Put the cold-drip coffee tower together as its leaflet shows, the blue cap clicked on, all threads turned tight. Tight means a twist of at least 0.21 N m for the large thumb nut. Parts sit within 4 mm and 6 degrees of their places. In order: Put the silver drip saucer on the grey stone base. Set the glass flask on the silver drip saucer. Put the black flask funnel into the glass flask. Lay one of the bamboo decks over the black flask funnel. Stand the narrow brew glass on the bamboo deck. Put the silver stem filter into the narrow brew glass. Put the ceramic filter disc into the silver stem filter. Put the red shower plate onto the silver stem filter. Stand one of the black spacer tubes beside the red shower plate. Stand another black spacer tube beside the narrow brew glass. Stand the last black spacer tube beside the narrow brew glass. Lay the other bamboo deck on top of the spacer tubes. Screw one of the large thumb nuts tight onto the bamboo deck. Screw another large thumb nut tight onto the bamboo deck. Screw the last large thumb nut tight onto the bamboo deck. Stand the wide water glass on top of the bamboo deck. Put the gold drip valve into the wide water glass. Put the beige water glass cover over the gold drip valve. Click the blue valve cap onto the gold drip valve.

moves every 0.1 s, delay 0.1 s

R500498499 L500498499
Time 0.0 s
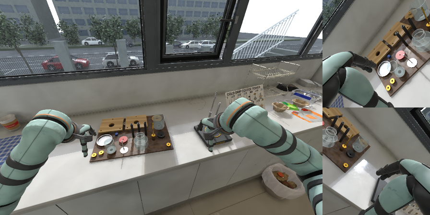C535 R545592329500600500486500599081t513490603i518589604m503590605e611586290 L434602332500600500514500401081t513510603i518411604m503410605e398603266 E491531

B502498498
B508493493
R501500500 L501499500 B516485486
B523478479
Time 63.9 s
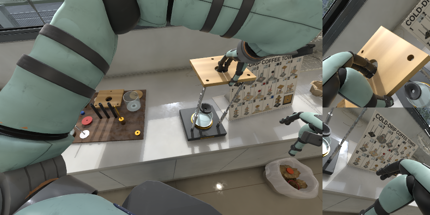C551 R588586287500600500539500592081t513490603i518589604m503590605e633545213 L555568331500600500512500401039t512488604i517437605m503436605e483513313 E522545

L498504499e501508504
L498503499e501508504
L498503499e501505502
L498502499e502502500
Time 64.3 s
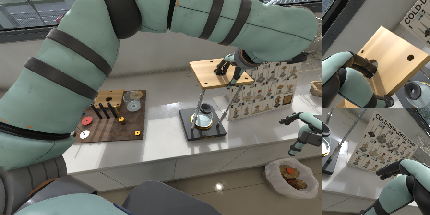C550 R588586287500600500539500592081t513490603i518589604m503590605e633546213 L555571332499600501512501401039t512488604i517437605m503436605e484516314 E522545

L499500499
hold
hold
hold
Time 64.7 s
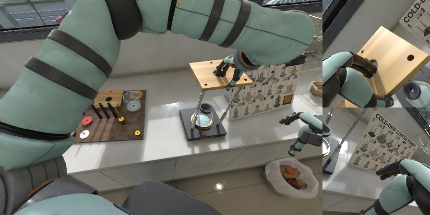C551 R588586287500600500539500592081t513490603i518589604m503590605e633546213 L555572331499600501511501401039t512488604i517437605m503436605e484516314 E522545

hold
hold
L497498500
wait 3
L499503499
L499510498
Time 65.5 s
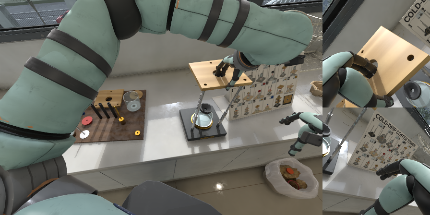C551 R588586287500600500539500592081t513490603i518589604m503590605e633546213 L555572332499600501511501401039t512488604i517437605m503436605e484516314 E522545

L499518498
L499523499501500500500
L499525499
L498526499
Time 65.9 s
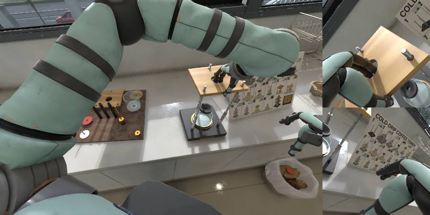C551 R588586287500600500539500592081t513490603i518589604m503590605e633546213 L555580331499600501511502401039t512488604i517437605m503436605e485520315 E522545

L498527499
L498527499
L498526499
L498526499
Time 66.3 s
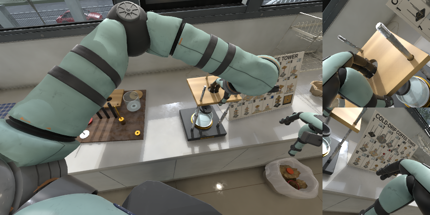C551 R588586287500600500539500592081t513490603i518589604m503590605e633546213 L555593331499600502511502401039t512488604i517437605m503436605e487527317 E522545

L499527499e503522504
L499526499
L498521499
L498516499
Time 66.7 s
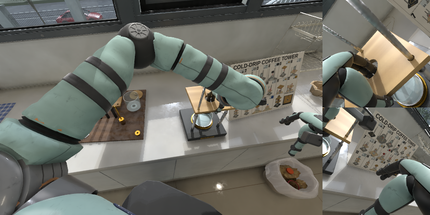C551 R588586287500600500539500592081t513490603i518589604m503590605e633545213 L555605331499600501511502401039t512488604i517437605m503436605e489535318 E522545

L498511499
L499506499
L499502499
hold
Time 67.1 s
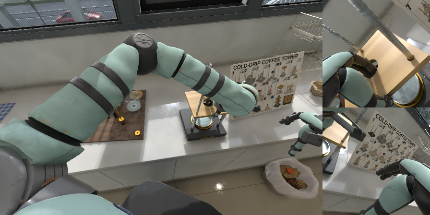C551 R588586287500600500539500592081t513490603i518589604m503590605e633545213 L555612331499600502511502401039t512488604i517437605m503436605e490539318 E522545

hold
L498498499t501479496i500513497m501508498
Lt500493499i500505499m500503499
Lt500501500i500499500m500499500
Lt500501500i500499500
Lt500502500i500498500m500498500
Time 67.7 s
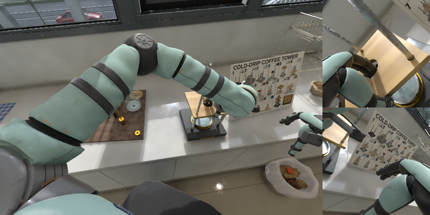C551 R588586287500600500539500592081t513490603i518589604m503590605e633545213 L555612331499600502511502401043t513490604i517435605m503435605e489539319 E522545

Lt500502500i500498500m500498500
Lt500505500i500495500m500494500
Lt500506500i500493500m500493500
Lt500504500
L499499500
hold
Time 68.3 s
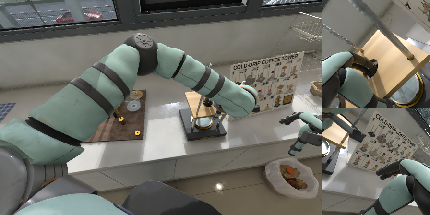C550 R588586287500600500539500592081t513490603i518589604m503590605e633546213 L555612331499600502511502401054t512495604i518429605m503428605e490539319 E522545

hold
Lt500499500
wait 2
L499488499t500505500i500494500m501495500
L499476499t500508500i500492500m501492500
L498464499i500493500
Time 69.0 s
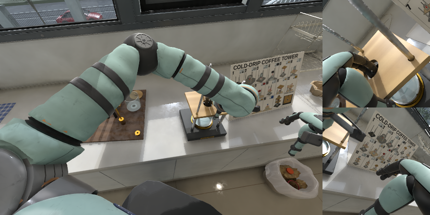C551 R588586287500600500539500592081t513490603i518589604m503590605e633546213 L555610331499600502511502401057t512495604i518426605m503426605e489538318 E522545

L498454499
L498448499
L497446500
L491447501499503500500
